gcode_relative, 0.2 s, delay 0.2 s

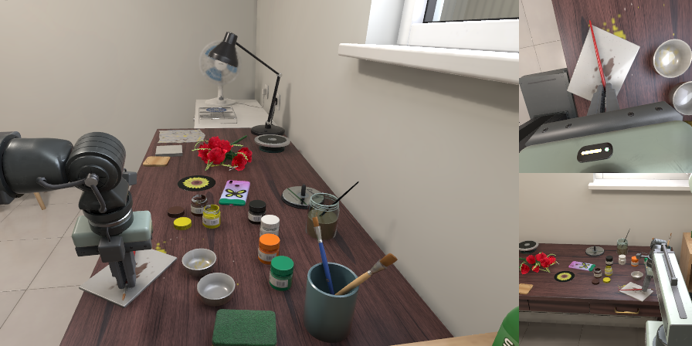R 140 -539 774, 22 1 -98, 5 -100 0, 5. Camera -364 -687 1193, 91 -16 -39, -16 -99 3

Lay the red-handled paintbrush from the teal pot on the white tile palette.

G91 G1 X0.8 Y0.1 Z-0.2 A0.0 B0.0 C0.0 S50.5
